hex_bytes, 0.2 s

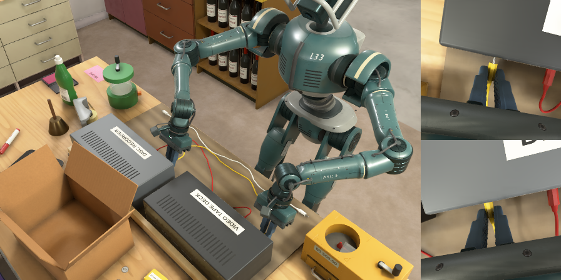R -160 1074 1058, -25 94 -22, -68 -1 73, 11. L 137 1074 758, -24 95 -21, -67 -1 74, 11. Base. Camera 1133, -1 68 74, 100 2 0

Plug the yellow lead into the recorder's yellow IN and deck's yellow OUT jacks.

7AF8017C380A79B80DFFF800800800800800800FFF800800800
